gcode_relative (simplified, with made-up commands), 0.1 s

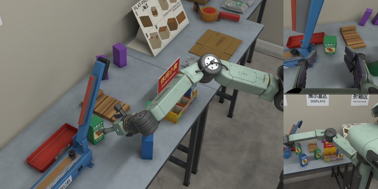R 777 477 969, 76 -17 -62, -22 -98 0, 78. Base. Camera 127 1309 2098, 38 -63 -68, -85 -53 1

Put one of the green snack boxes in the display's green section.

G91 G1 X1.7 Y0.3 Z-1.3 A0.1 B-0.1 C0.2 S78.4
